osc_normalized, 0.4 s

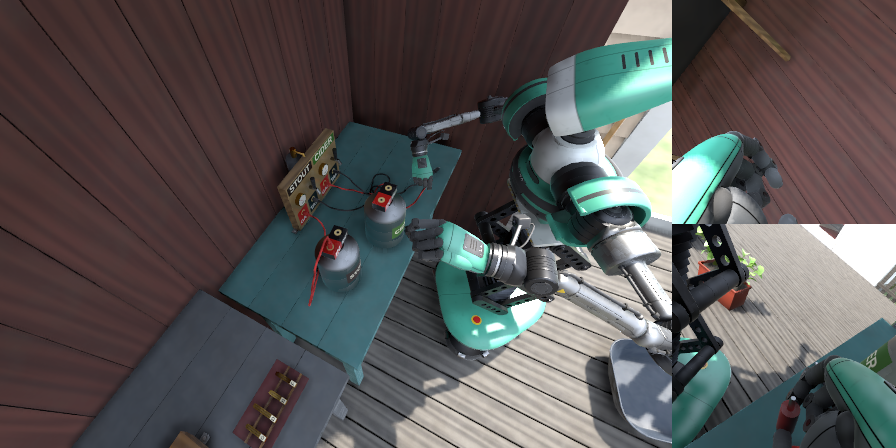R 324 -234 855, -15 3 -99, 0 100 3, 3, tips 18 34 105, 19 59 108, 7 45 62, -10 43 55, -22 42 50. L 497 336 1339, 78 -27 -57, -53 19 -82, 14, tips 17 -27 106, 17 -68 107, 7 -44 74, -10 -40 66, -22 -39 59. Base. Camera 581 677 1898, 10 -58 -81, -99 -1 -11

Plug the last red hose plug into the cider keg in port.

[-0.062, -0.037, -0.169, -0.022, 0.186, -0.037, 1.00, 0.000, -0.009, 0.015, 0.003, 0.005, 0.005, 0.000, 0.000, 0.000, 0.000, 0.000, 0.000, 0.000, 0.000, 0.000, 0.000, 0.000, 0.000, 0.000, 0.000, 0.000, 0.71, 0.000, 0.000, 0.000, 0.000, 0.000, 0.000, 0.000, 0.000, 0.000, 0.000, 0.000, 0.000, 0.000, 0.000, 0.000, 0.000, 0.000, 0.000]
